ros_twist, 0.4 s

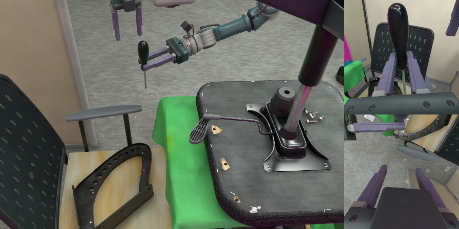R 264 -125 1007, 0 0 -100, 43 -91 0, 60. L 346 -71 954, 52 -85 -9, -84 -52 16, 21. Camera 1210 28 1623, -70 -1 -72, -3 100 2

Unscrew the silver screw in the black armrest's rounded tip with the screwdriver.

right_twist: {linear: {x: 0.099, y: 0.046, z: 0.018}, angular: {x: 0.00, y: 0.00, z: 0.00}}
right_gripper: {position: 0.060}
left_twist: {linear: {x: -0.045, y: -0.051, z: 0.002}, angular: {x: 0.01, y: -0.32, z: -0.20}}
left_gripper: {position: 0.000}
